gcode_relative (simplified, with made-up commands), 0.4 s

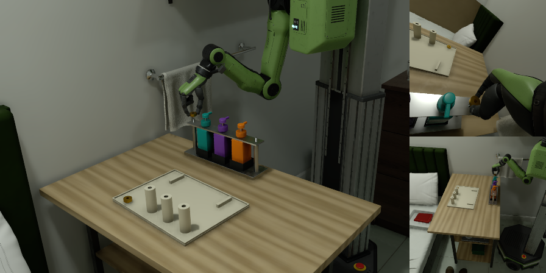R 467 -174 925, -3 2 -100, 99 -10 -3, 11, tips 17 29 124, 16 63 126, 7 45 63, -10 43 56. Base. Camera 1099 1277 1505, -39 -83 -40, -90 44 -5

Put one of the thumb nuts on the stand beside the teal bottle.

G91 G1 X-0.7 Y-0.5 Z-4.0 A-0.4 B-1.4 C0.5 S0.0
